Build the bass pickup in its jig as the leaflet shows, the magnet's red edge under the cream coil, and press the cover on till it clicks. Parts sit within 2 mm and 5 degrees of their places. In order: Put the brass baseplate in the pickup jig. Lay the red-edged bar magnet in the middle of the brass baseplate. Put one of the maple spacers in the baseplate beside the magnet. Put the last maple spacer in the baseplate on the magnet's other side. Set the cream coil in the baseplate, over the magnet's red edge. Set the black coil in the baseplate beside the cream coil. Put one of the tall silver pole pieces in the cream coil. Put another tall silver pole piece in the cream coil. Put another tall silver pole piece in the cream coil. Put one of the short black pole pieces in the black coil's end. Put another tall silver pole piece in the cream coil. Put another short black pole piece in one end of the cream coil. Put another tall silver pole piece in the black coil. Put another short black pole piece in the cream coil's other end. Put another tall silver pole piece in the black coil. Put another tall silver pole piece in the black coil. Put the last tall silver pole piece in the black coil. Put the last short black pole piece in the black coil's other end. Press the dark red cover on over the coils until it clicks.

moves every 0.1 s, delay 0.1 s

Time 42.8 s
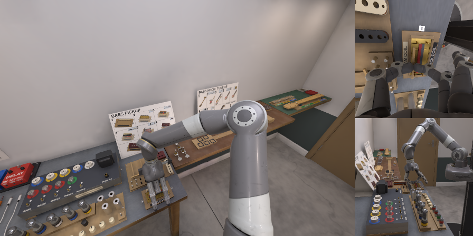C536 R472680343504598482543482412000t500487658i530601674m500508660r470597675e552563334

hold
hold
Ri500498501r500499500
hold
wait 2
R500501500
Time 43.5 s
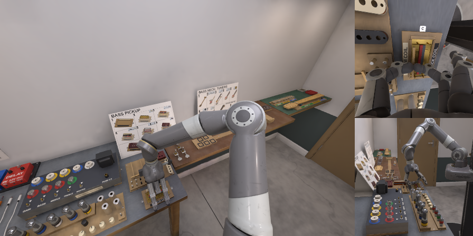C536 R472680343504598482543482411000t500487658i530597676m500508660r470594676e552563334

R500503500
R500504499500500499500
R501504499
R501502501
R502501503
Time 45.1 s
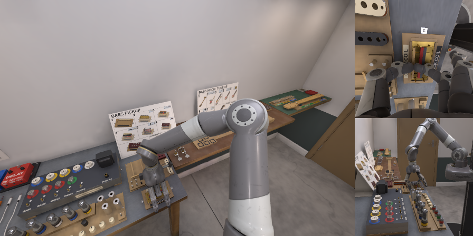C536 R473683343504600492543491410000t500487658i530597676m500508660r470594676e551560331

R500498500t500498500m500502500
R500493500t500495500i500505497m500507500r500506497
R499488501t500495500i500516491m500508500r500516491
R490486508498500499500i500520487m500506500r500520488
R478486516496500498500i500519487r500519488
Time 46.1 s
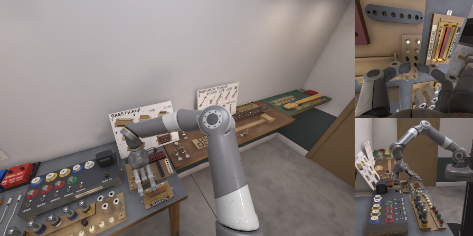C536 R451675359511596476542473413012t500481658i530623658m500517660r470624657e529574342

R476504517
R486507510500500500500
R495508504
R499505501
hold
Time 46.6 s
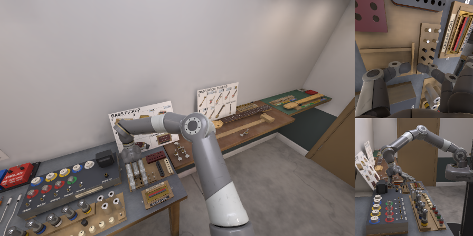C536 R443679364513596473541470414012t500481658i530625657m500517660r470624657e520580344

hold
hold
hold
hold
R500503500
R501507500
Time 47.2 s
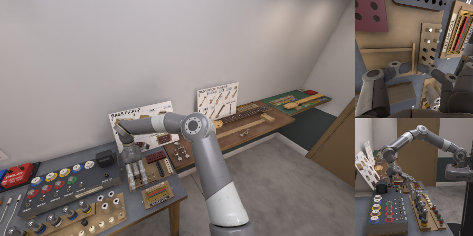C536 R443679364512596474541471414012t500481658i530625657m500517660r470624657e520580344

R501508500
R500506500
R500505500
R500504500
hold
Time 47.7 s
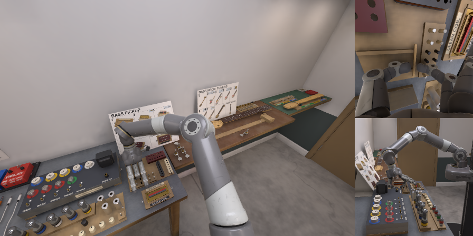C536 R443682364513596474541471414012t500481658i530625657m500517660r470624657e520582345

R500501500
hold
hold
Rt500504500m500496500
Rt500505500m500495500
Rt500505500m500495500
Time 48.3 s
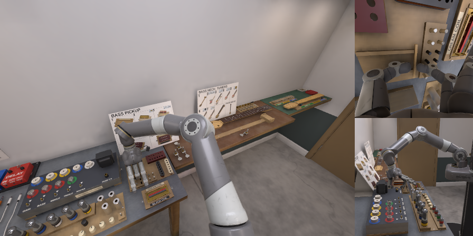C536 R443683364513596474541471414009t500483658i530625657m500515660r470624657e519582345

Rt500504500m500495500
Rt500504500m500495500
Rt500504500m500495500
Rt500500499m500499499
Rt500501498i500499501m500496497r500498502
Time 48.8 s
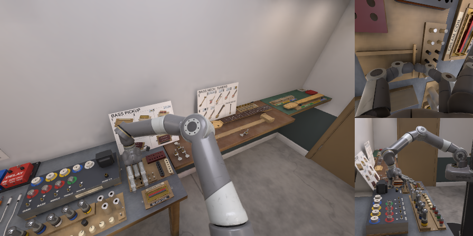C536 R443683364512596474541471414000t500488659i530625657m500510661r470624657e519582345

Rt500502497i500495504m500495496r500493506
Ri500492507r500493506
R500499500t500504498i500493506m500494497r500492506
R500493500i500492506m500495498r500492506
R501486499500502500500i500491506r500492506
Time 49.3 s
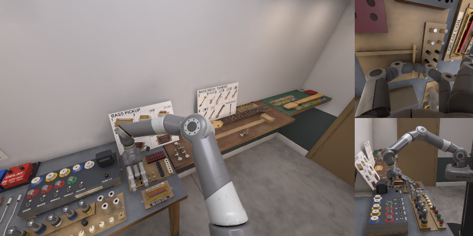C536 R443683364513596474541471414000t500487658i530618663m500509659r470617663e519582345

R506482496500510500500i500493505r500492505
R512481492500521499500i500492505r500492505
R517487488499531499500i500492505r500492505e534484496
R519493486499539499500r500492505e540482494
R519497486500544499500i500495503m500494497r500493504e534471483
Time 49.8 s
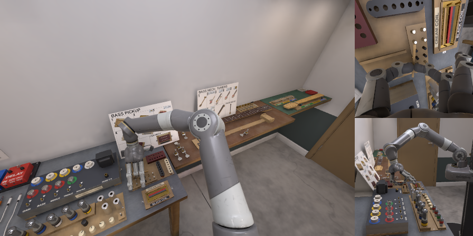C536 R448675361505596471513471405000t500487658i530606671m500509660r470605671e529575343

R518499486500546499500e530467477
R518499486500547499500e528469475
R518500487500547499500e524469471
R517500487500547499500e516467466
R515499486500547499500
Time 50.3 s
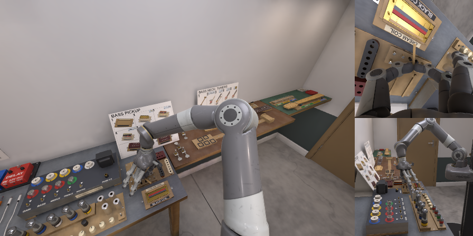C536 R458674353482596480428473436000t500487658i530601674m500509660r470599675e546554326

R515499486501547499500
R516500486501547498500
R515500487501544498500
R513500488502542498500
R513500488502539498500
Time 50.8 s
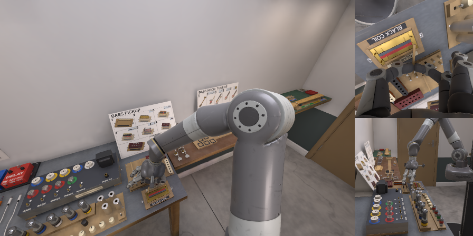C536 R466674347476597500403476509000t500487658i530601674m500509660r470599675e542540306

R512499488501534498500
R511499489501532498500
R512500490502531498500
R512501488502529498500
R513502488501528498500
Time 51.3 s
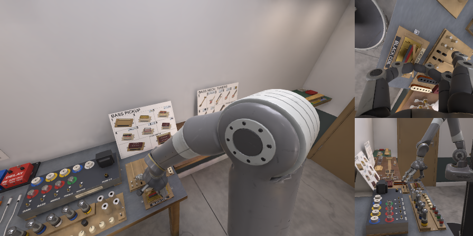C536 R474674340486597518433477571000t500487658i530601674m500509660r470599675e530531284

R514507489501522498500
R512512490501515498500
R507513494501508499500
R503511498
R500506500
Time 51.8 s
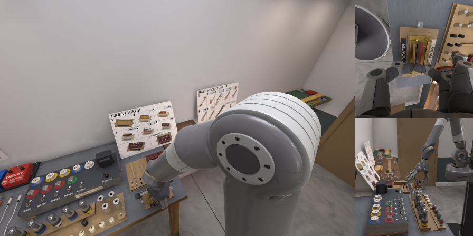C536 R479679336494597523458477588000t500487658i530601674m500509660r470599675e527532283

R500502499
hold
hold
hold
hold
hold
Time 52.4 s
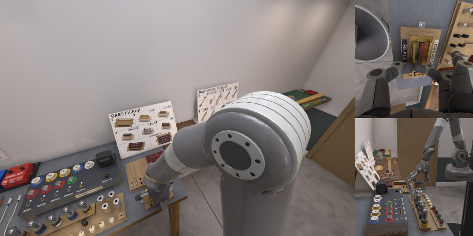C536 R479680335494597523457477587000t500487658i530601674m500509660r470599675e526532284

R500502500499500499500
R500503501498500499500
R500504501498500499500
R500503500
R499502498499500500500
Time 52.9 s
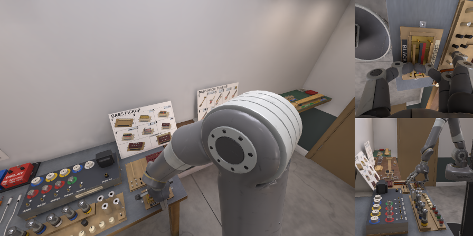C536 R479682335496598521457480588000t500487658i530601674m500509660r470599675e525533286

R498501497
R498501499497500499500
R499501500494500499500
R500501502493501499500
R501501502493500499500
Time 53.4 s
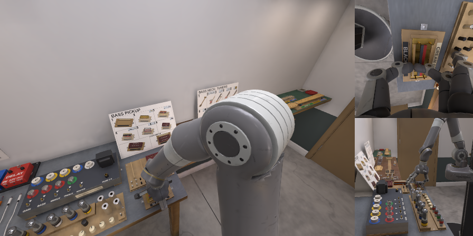C536 R479682335497599514457486589000t500487658i530601674m500509660r470599675e526533289

R500500501
hold
hold
hold
Rt500503498m500496498r500499500
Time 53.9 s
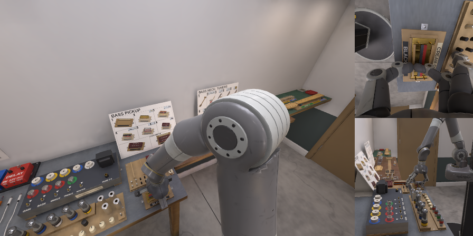C536 R479683335497599510457490590000t500487658i530601674m500509660r470599675e527534292

R500501500t500501499m500499499
Rt500499500m500501500r500501500
R500499501t500497500m500502500r500501500
R501493501t500496500m500504500
R501487503499499500500t500495500m500505500
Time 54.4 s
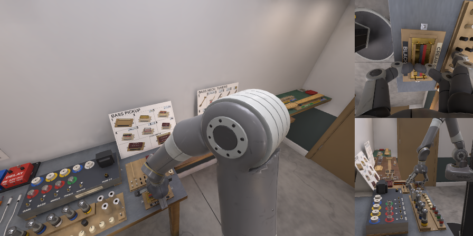C536 R479681335497599510457490590002t500485658i530601674m500511660r470599675e527534291

R503486513499491500500t500496500i500507496m500506500r500512492
R505489525500482500500i500514491r500519488
R507495530499473501500i500514491r500520487
R507498531499466501500i500512491r500514489
R507499531500463501500i500510492r500507494e520510527
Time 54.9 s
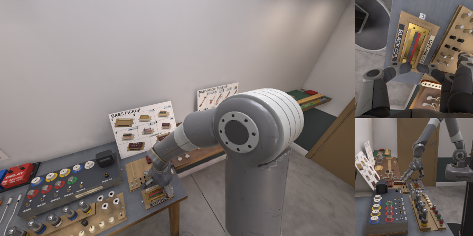C536 R481677348493600506425491565012t500482658i530616664m500517660r470619662e533535296

R506500530500462501500i500508493r500505496e522512528
R506500529500461501500i500510492r500503497e522514529
R506500529500460501500i500505496r500504496e523516529
R507500531500461501500i500503497
R507500533501463501500
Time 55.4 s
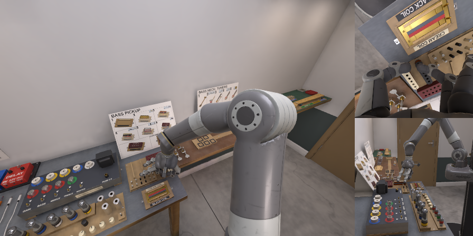C536 R484676363489599500401489503012t500481658i530624658m500517660r470623658e544541309

R506501531501471501500
R506503528500481501500
R504505522500489500500
R503508512
R500507504
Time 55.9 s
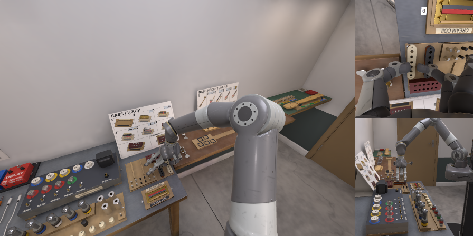C536 R487678377489599495408488463012t500481658i530624657m500517660r470624657e551552322

R500503501501500500500
R500500500
hold
hold
hold
